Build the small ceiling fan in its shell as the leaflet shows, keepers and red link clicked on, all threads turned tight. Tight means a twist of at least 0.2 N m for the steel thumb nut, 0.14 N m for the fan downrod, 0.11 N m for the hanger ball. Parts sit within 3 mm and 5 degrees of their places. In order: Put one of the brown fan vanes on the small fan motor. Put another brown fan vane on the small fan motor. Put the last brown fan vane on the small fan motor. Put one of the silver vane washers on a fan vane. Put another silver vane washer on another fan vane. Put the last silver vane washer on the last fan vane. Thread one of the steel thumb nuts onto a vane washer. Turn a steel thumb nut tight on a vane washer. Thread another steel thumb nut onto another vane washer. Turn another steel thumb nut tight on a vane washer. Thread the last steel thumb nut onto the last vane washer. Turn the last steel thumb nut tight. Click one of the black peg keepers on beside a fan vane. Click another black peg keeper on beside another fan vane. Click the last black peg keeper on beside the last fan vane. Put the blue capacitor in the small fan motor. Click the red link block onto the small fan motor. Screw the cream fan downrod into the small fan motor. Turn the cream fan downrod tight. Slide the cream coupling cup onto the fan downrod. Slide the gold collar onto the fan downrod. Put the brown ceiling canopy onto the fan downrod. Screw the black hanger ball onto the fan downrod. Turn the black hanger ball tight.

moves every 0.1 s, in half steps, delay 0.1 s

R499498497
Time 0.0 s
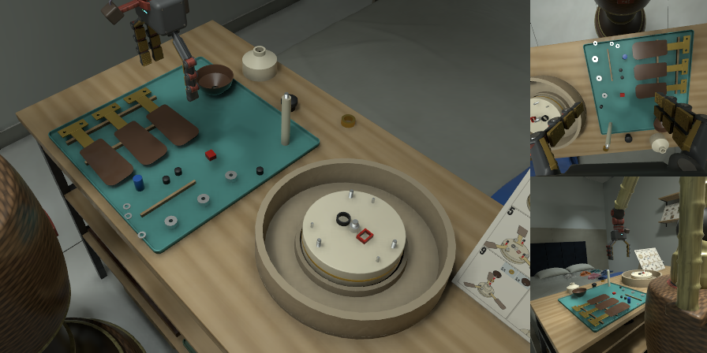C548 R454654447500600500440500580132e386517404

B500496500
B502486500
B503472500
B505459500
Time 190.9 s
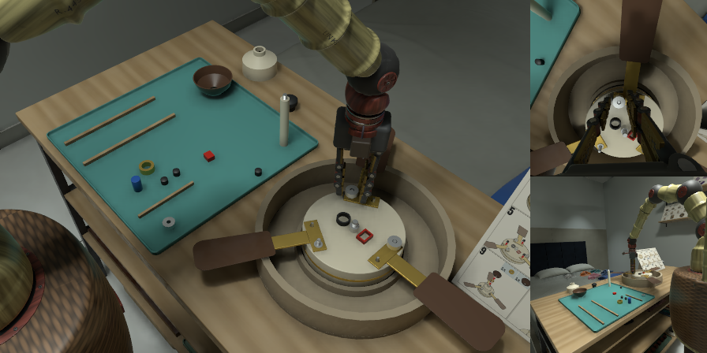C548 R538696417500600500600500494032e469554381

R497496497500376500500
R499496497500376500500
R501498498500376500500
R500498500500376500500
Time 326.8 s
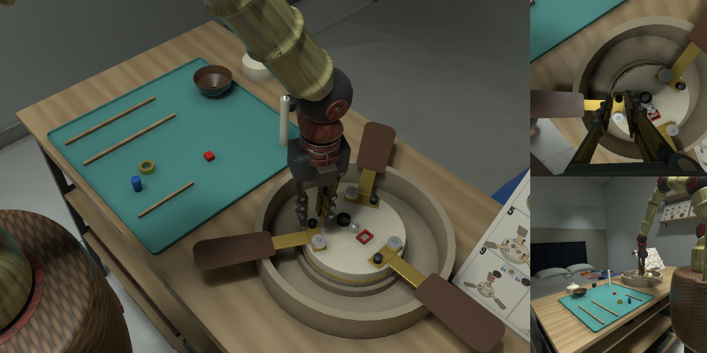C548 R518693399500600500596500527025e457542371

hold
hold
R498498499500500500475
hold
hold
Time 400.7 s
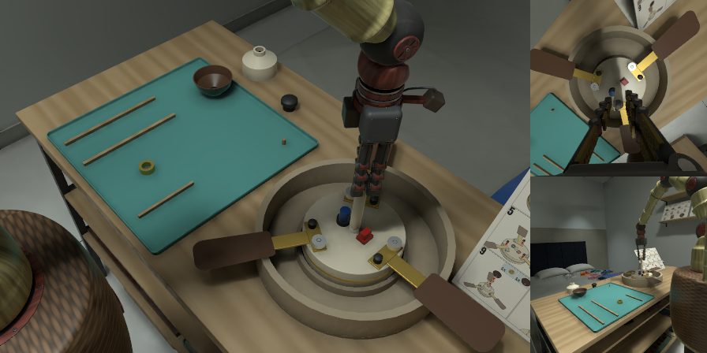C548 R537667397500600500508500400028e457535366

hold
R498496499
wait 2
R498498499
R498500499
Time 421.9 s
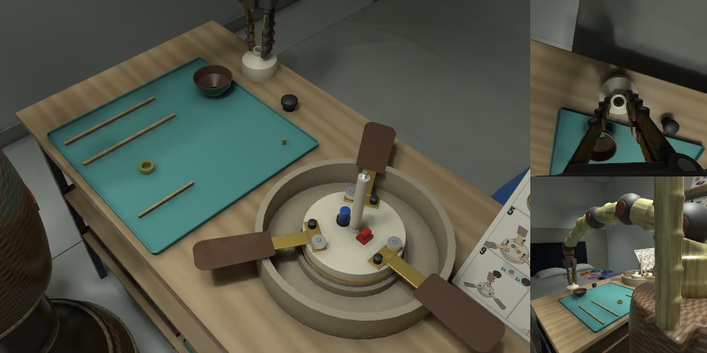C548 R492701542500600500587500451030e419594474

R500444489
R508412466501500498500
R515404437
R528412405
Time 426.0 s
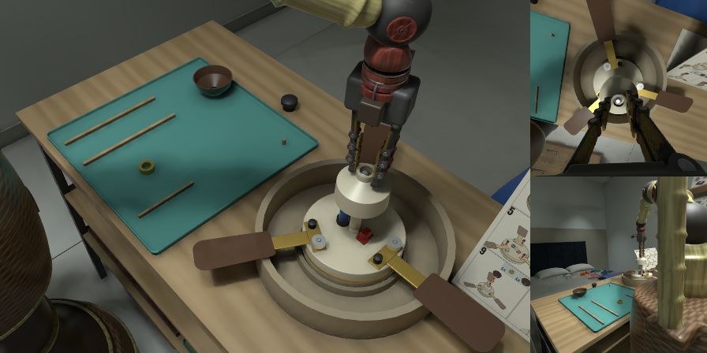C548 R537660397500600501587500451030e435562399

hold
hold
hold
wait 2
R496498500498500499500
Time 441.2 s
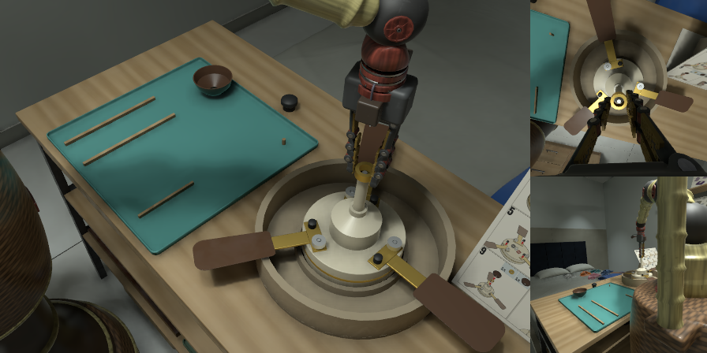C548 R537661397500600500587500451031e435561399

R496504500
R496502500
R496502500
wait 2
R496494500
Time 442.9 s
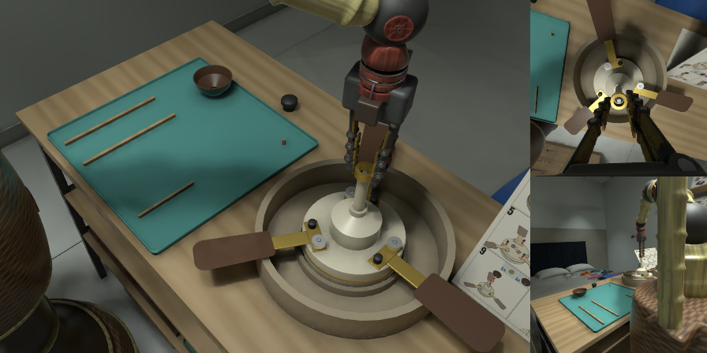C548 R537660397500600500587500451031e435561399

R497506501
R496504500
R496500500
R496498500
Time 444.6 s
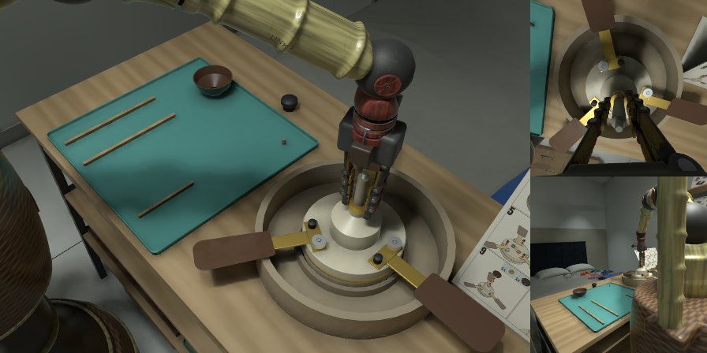C548 R537681397500600500587500451031e439570399

R497498501500500500515
hold
hold
hold
hold
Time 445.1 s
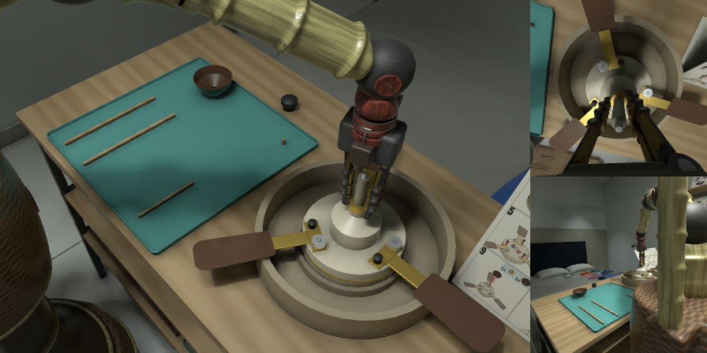C548 R537681397500600500587500451032e439571399

hold
hold
hold
hold
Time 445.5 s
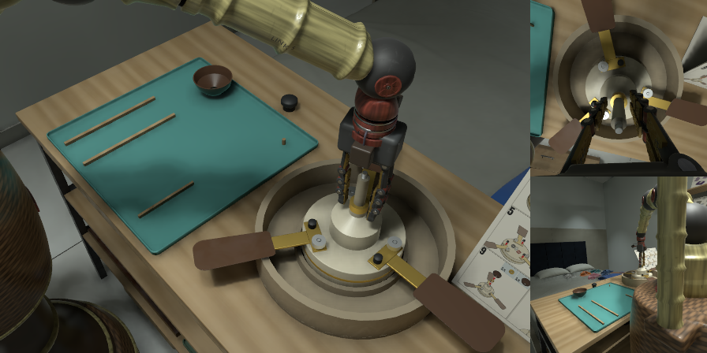C548 R537682397500600500587500451046e439571399

hold
R496470500500500500540
R496440500500500500540
R498398499501500498540
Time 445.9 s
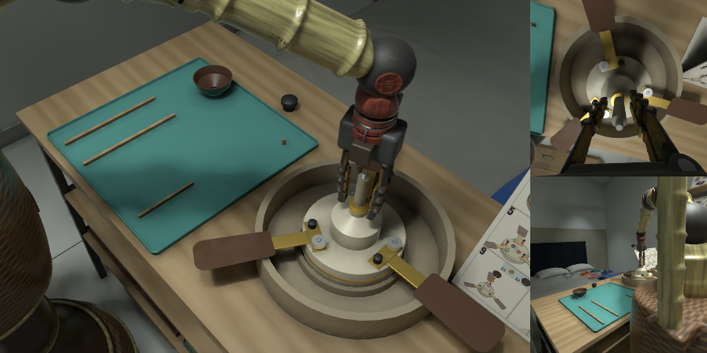C548 R537678397500600500587500451046e439570399

R492378503500500500540
R483366519500500500540
R470382544500500500540
R451434577499500502540
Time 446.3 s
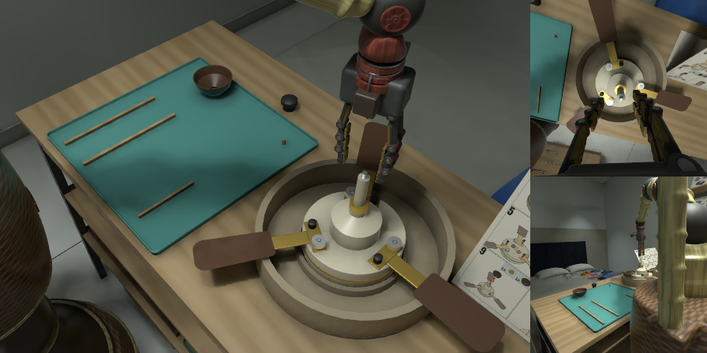C548 R535655399501600500587499451063e433559399

R435486603499500502540
R427524617499500502537
R429532617
R428536615
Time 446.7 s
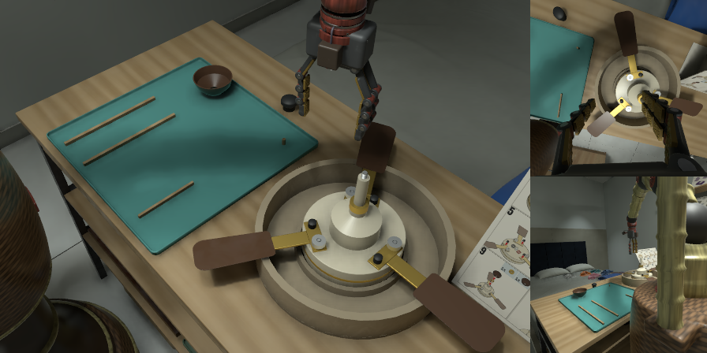C548 R523653420501600499587499451098e424548408

R427536612
R427534612
R428536615
R428536615
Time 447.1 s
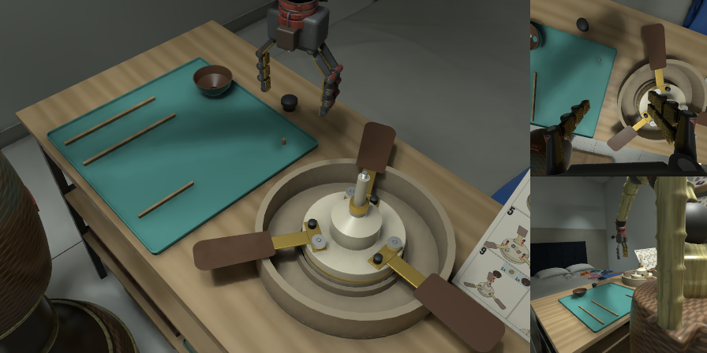C548 R509661444501600499587499451113e417544419

R428536615
R429536613
R429536613
R426536614
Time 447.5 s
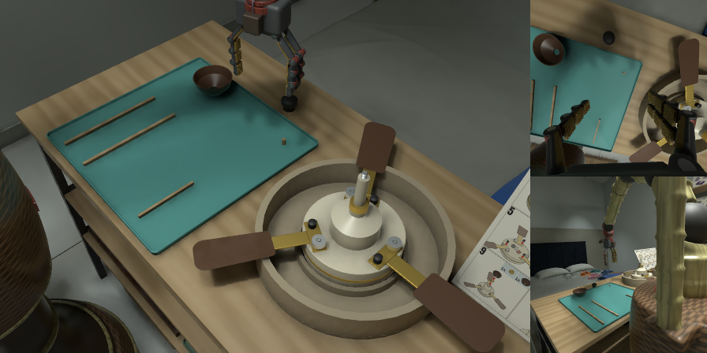C548 R494669468501600499587499451113e412544430

R428536615
R431536614
R431536614
R429536613
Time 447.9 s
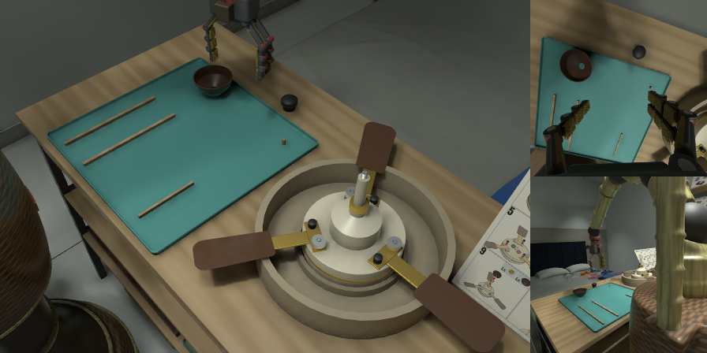C548 R480677492501600499587499451113e407547443

R429536611
R435542603
R444548589
R465562555504500502500
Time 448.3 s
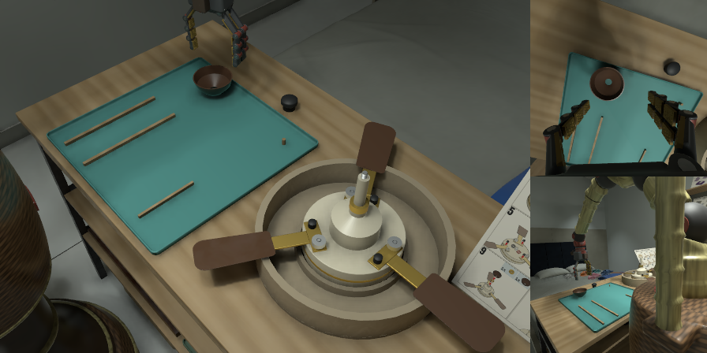C548 R466686515501600499587499451113e403553456

R486568522
R499558502
R502540496
R500518496
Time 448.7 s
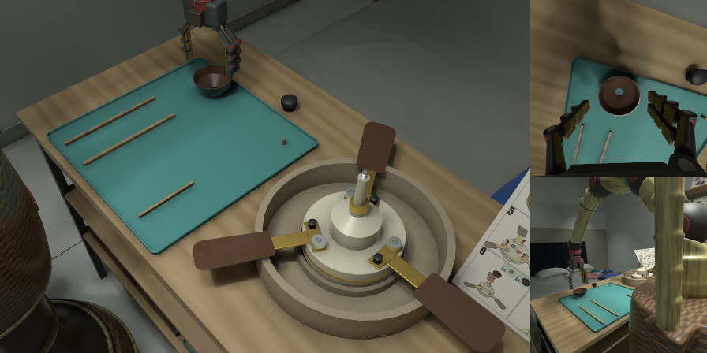C548 R463699520500600499587500451113e404561463

hold
hold
hold
hold
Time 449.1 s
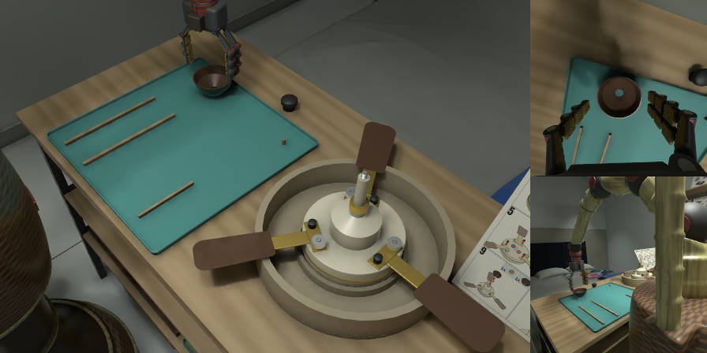C548 R463701520500600500587500451113e405563463

hold
R502498496
R502498495
hold
R500496496
hold
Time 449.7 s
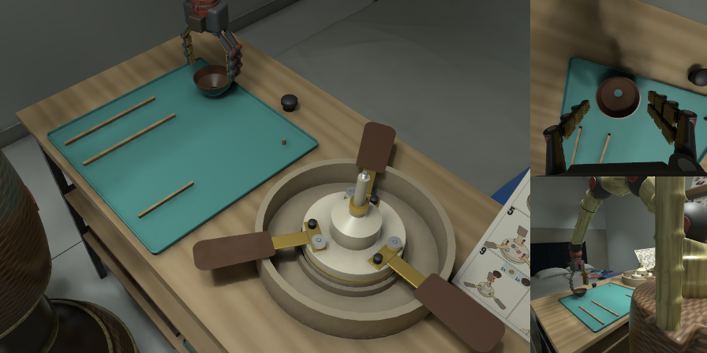C548 R463701520500600500587500451113e405563463

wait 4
R499512497
R498528499
R496534498
R498524499
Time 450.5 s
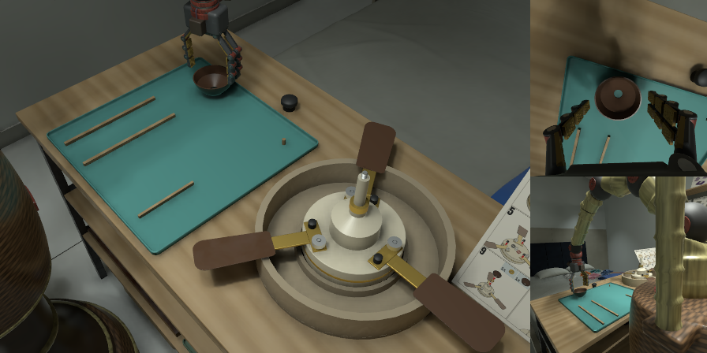C548 R463704519500600500587500451113e406565464

R499512497
R500502496
hold
hold
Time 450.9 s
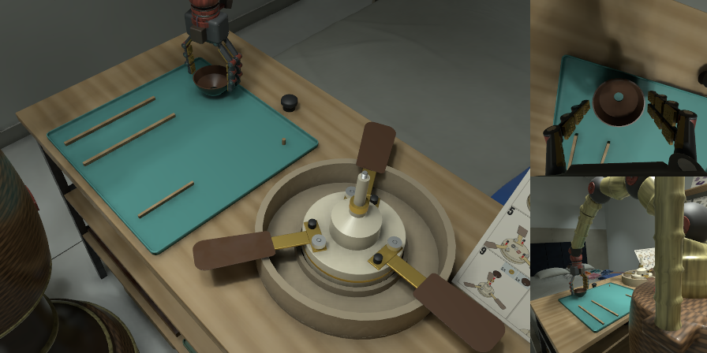C548 R463708520500600500587500451113e407567465

R499496497500500500460
R499496497500500500460
R499496497500500500460
hold
hold
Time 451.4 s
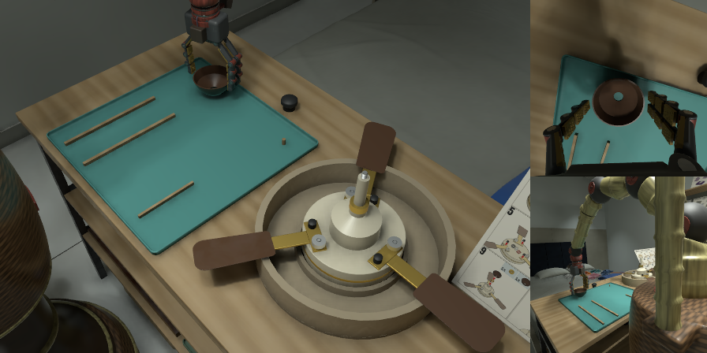C548 R463708520500600500587500451113e407567465

R499496497500500500460
R499498497500500500460
R501498498500500500460
R501498498500500500490
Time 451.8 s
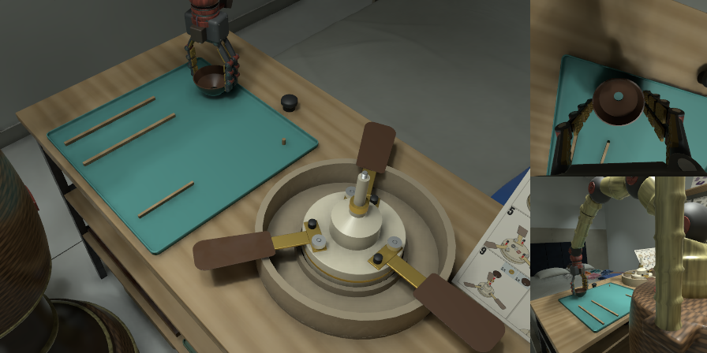C548 R463708520500600500587500451097e407567465

R499498497500500500490
R499498497500500500490
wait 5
R500474496
R504448491
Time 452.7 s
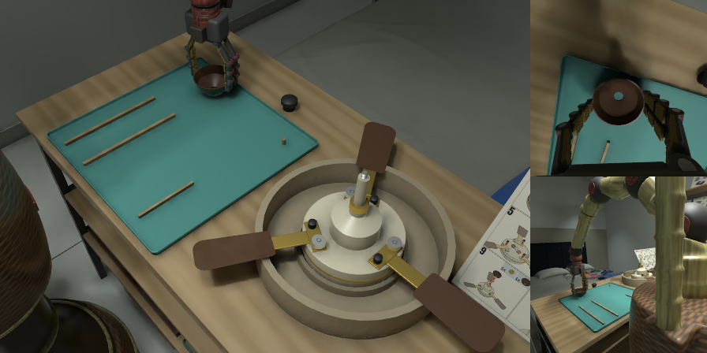C548 R463708520500600500587500451096e407567465

R518416469
R533406440
R550416415
R560436398500500500500
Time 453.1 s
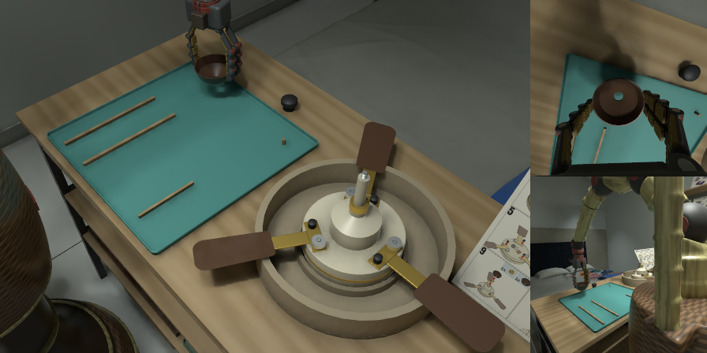C548 R466694514500600500587500451096e405558459

R566450389
R568452390
R566450389
R566450389
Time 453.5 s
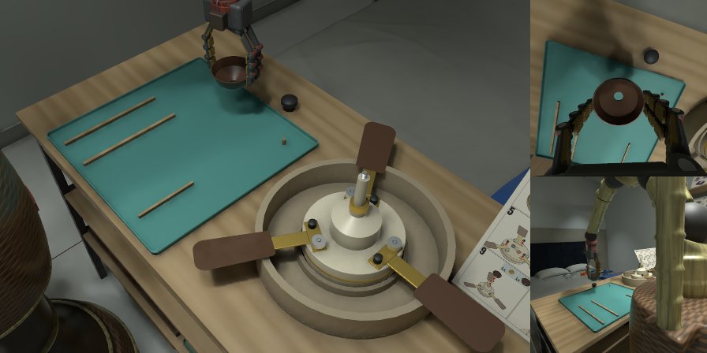C548 R479683493500600501587500451096e408550445

R566450389
R564452388
R566450389
R566450389
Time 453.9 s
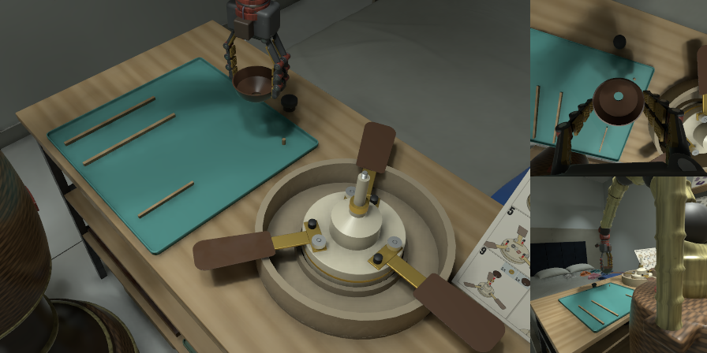C548 R493674470500600501587500451096e412546433

R565450391
R563452390
R564450393
R563452392
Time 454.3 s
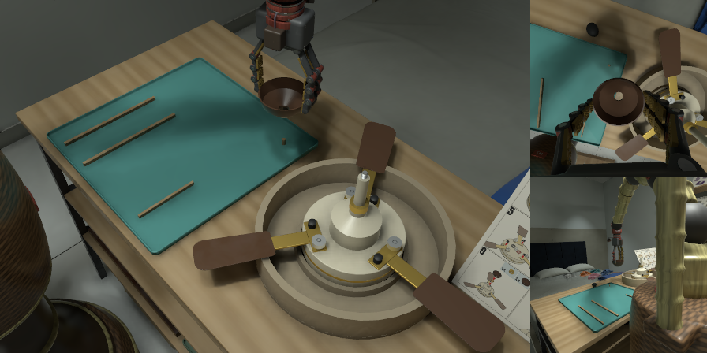C548 R507664447500600501587500451096e417545422

R563450392
R563450392
R563450392
R562452394
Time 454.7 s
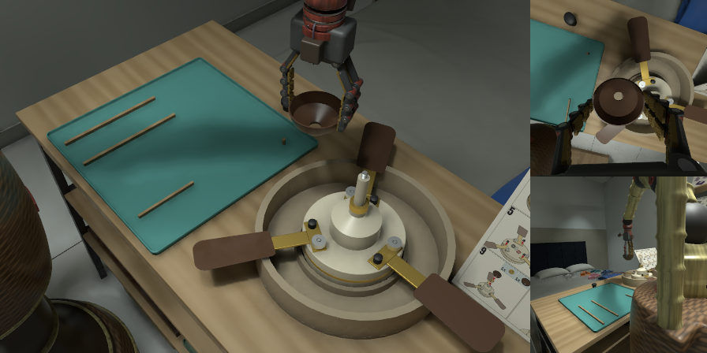C548 R521655425500600501587501451096e422547411

R561456396
R556464402
R541498426
R525530454
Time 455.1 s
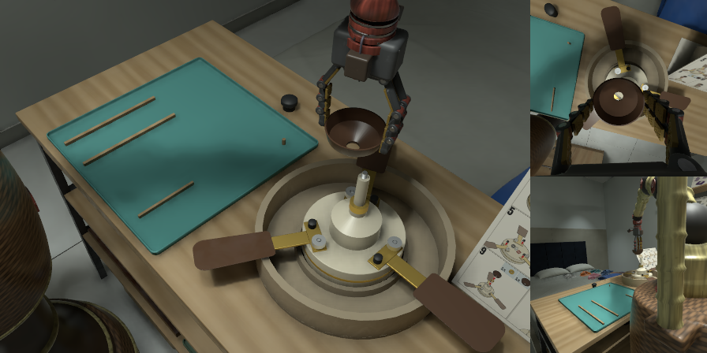C548 R534646403500600501587501451096e430554401

R509544480
R502532496
R497516503
hold
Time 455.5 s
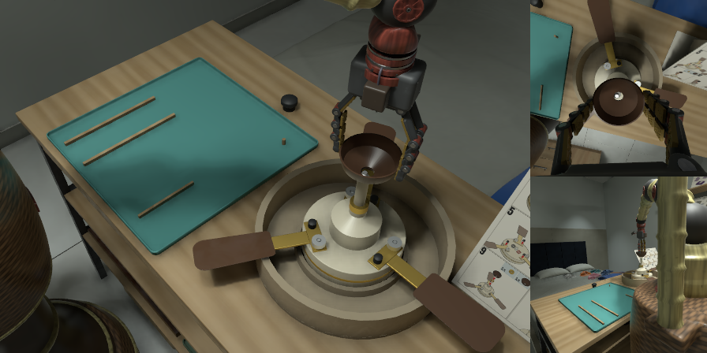C548 R538654396500600500587500451096e434560398

hold
R496496498
hold
hold
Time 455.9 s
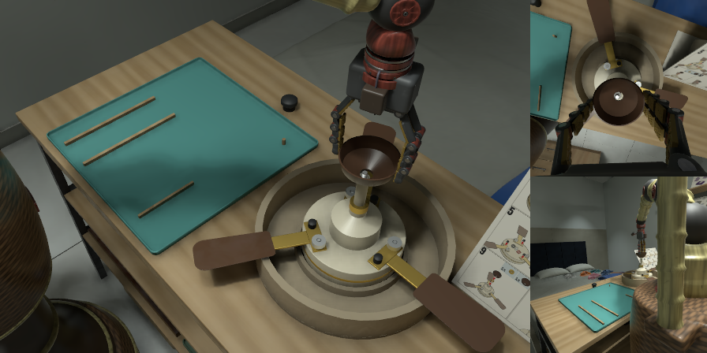C548 R538655396500600500587500451096e434560398

R494496504
R491494505
hold
hold
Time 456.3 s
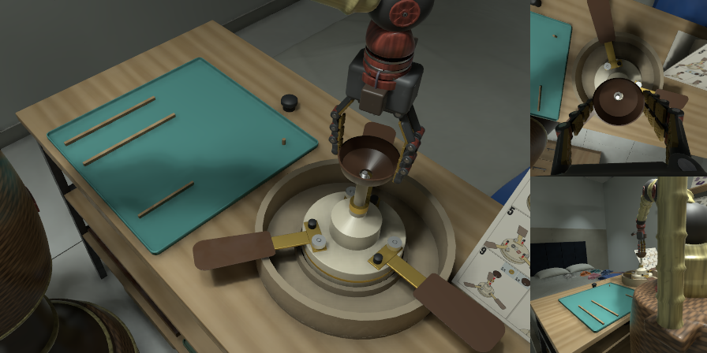C548 R537655397500600500587500451096e434560399

hold
hold
hold
hold
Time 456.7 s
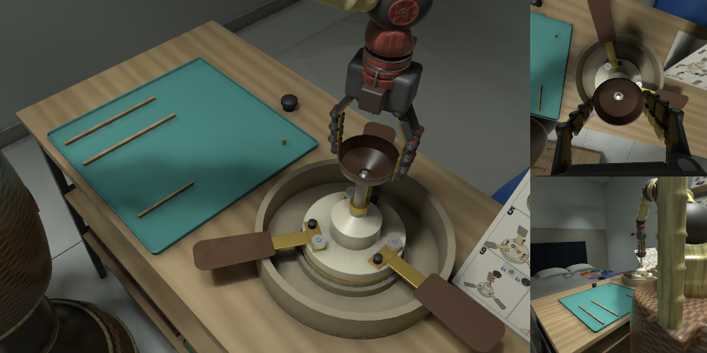C548 R537655397500600500587500451096e434560399

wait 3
R496496500
R494498499
hold
R496498498
R496500498
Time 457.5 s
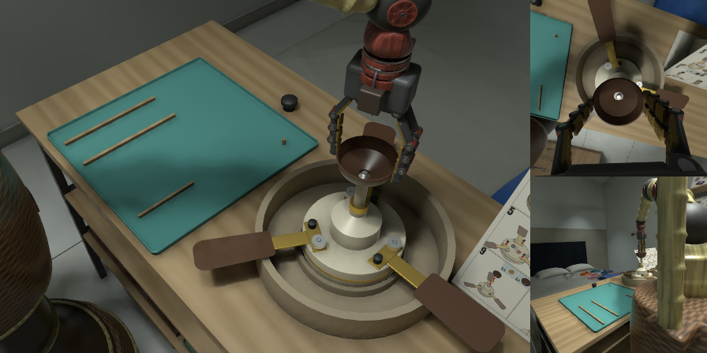C548 R537655397500600500587500451096e434559399

R496504500
R496504500
R497502501
hold
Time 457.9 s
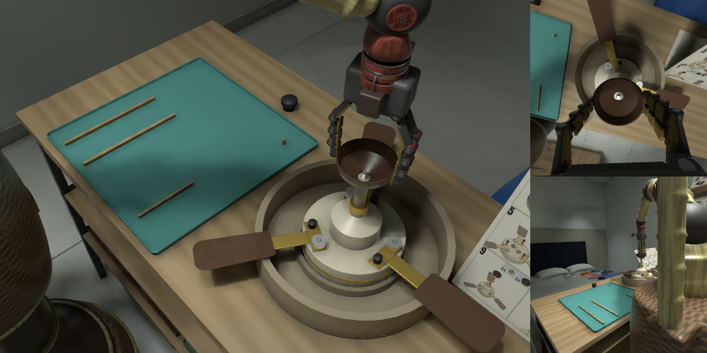C548 R537656397500600500587500451096e434560399

hold
hold
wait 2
R496510500
R496528500
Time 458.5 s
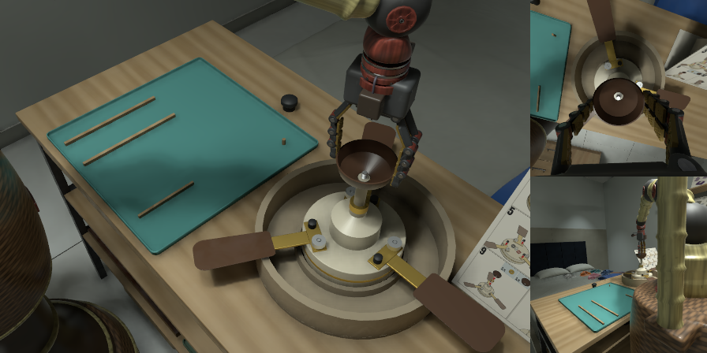C548 R537657397500600500587500451096e434560399

R496546500
R497550501
R497546501
R497534501
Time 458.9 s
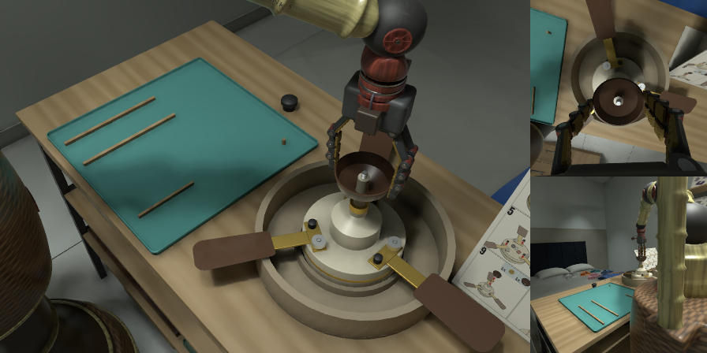C548 R537666397500600500587500451096e436564399

R496522500
R496512500
hold
hold
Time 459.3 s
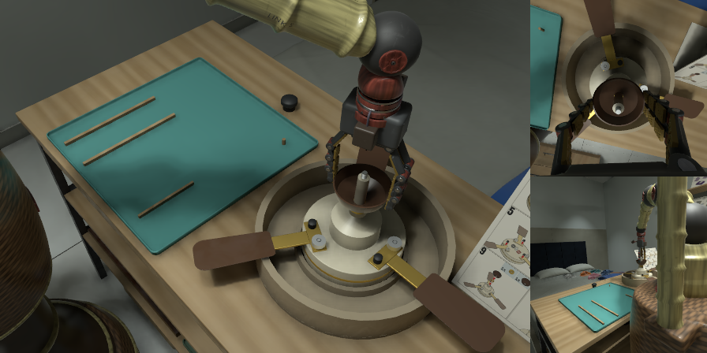C548 R537672397500600500587500451096e437566399

R496498500500500500516
hold
hold
hold
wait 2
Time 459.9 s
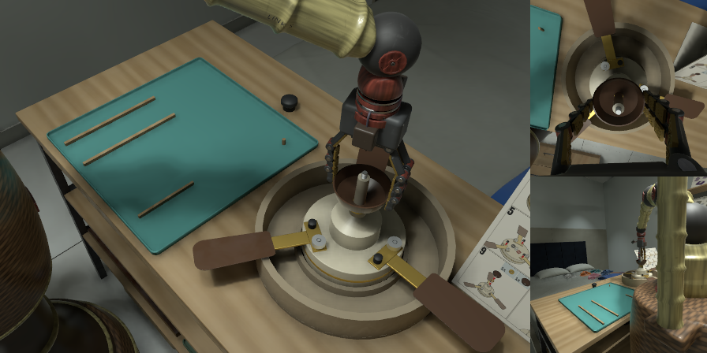C548 R537672397500600500587500451098e437566399

hold
hold
hold
hold
R497470501
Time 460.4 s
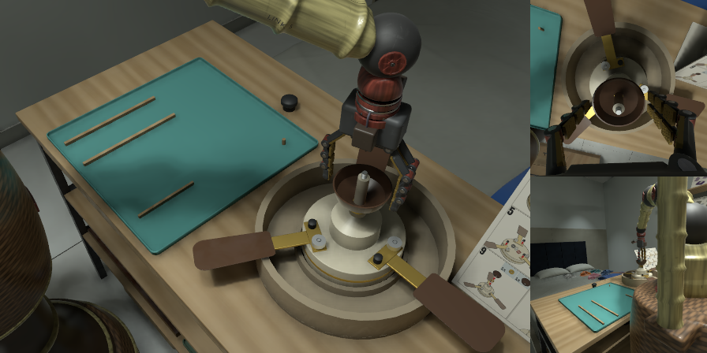C548 R537672397500600500587500451112e437566399

R495448511500494500500
R486444546501476498500
R472468588500456500500
R468496617498442499500
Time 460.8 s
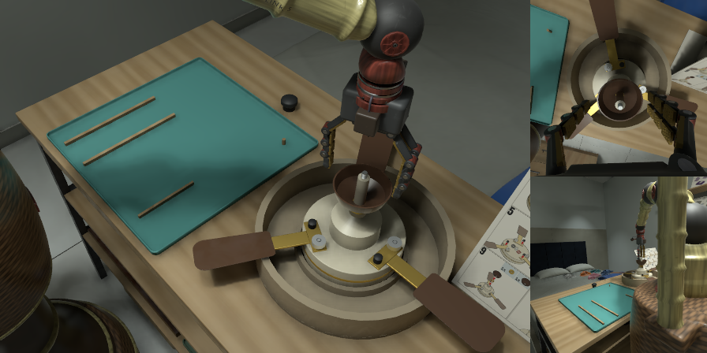C548 R536665400500600501590500457112e435562400

R468520628498436499500
R467534630500434500500
R466532627502434501500
R467528625502436501500
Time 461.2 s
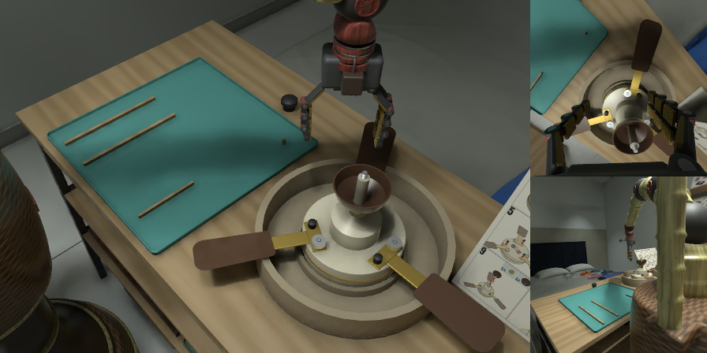C548 R530668426500600500600500500112e432560413

R464528626500436500500
R465530629500436500500
R465530629502436501500
R468532628502434501500
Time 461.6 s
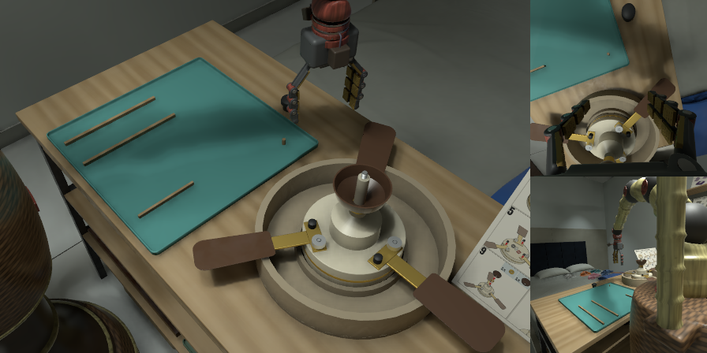C548 R524675452500600499589500546112e430562426

R468530628503434499500
R465530629501436498500
R464532626501438498500
R467540619502440501500
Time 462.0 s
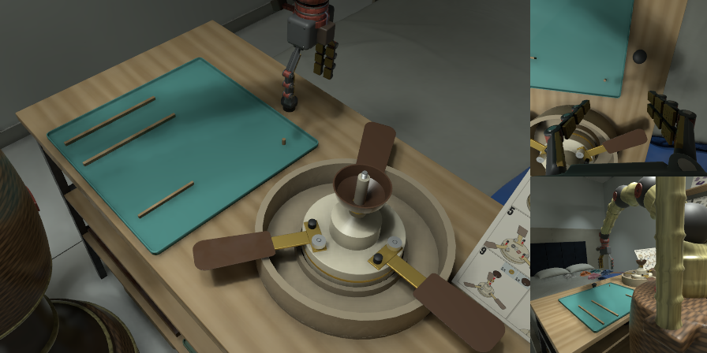C548 R518682479500600500558500581112e429569440

R472548604502446501500
R480562574503462499500
R488570543503478499500
R493560516503490499500
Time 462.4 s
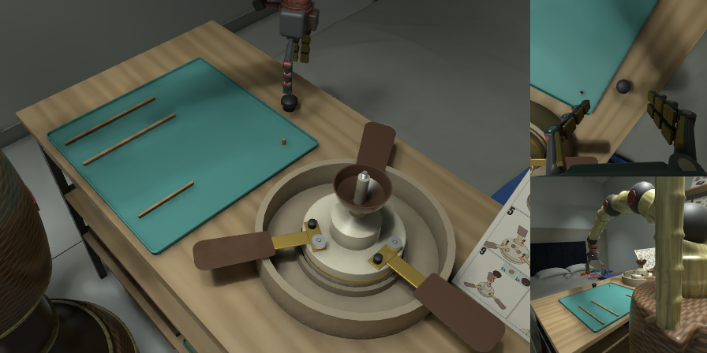C548 R512693501500600499524501597112e429579452

R499540502
R499516497
hold
R499496497
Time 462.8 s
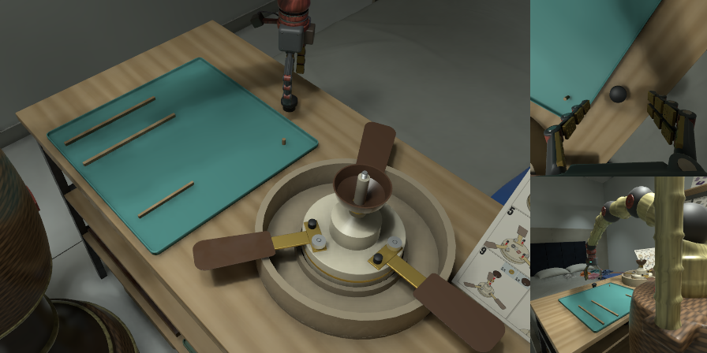C548 R512703503500600500519500598112e430586454

R499498497500500500500
hold
hold
hold
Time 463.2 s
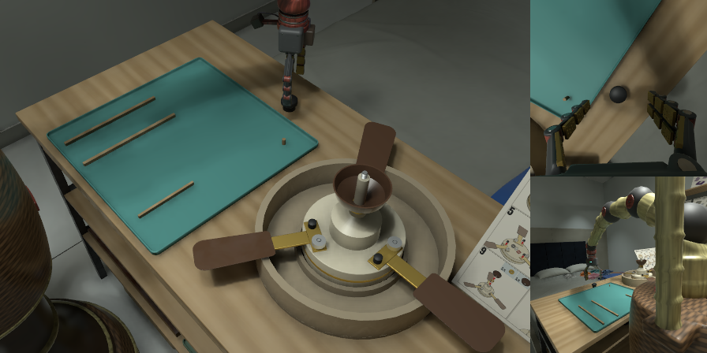C548 R512703503500600500519500598112e430586454

R497494497
hold
hold
hold
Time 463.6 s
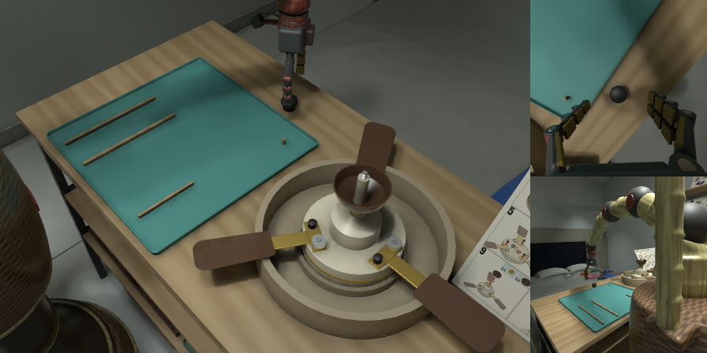C548 R512703503500600500519500598112e430586454

hold
hold
R499496497
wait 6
R495504498500500500460
R492512499500500500460
R492524499500500500460
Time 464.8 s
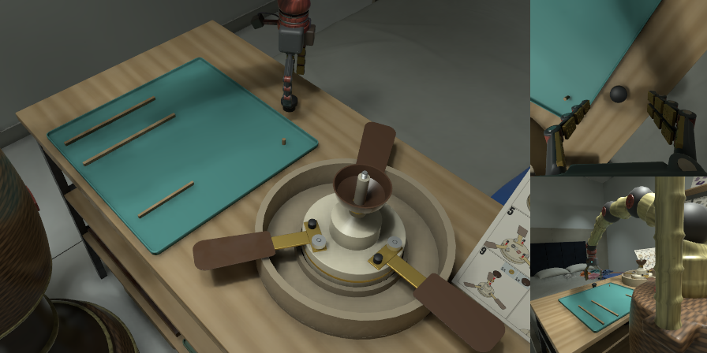C548 R512703503500600500519500598112e430586454

R496530500
R496532498
R498526499500500500460
R499512497500500500460
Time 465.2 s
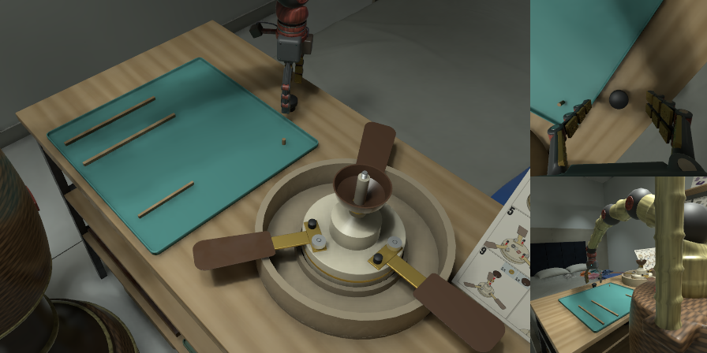C548 R511710503500600500519500598104e431590455

R499500497501500498460
R499494497501500498466
hold
hold
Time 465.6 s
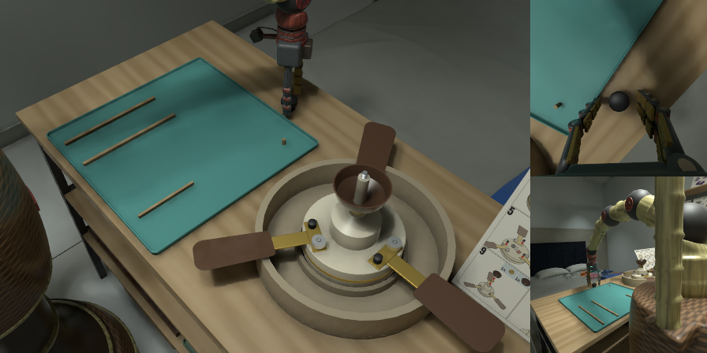C548 R511712503500600500519500598069e431591455

hold
R498496499
hold
hold
R496496498500500500460
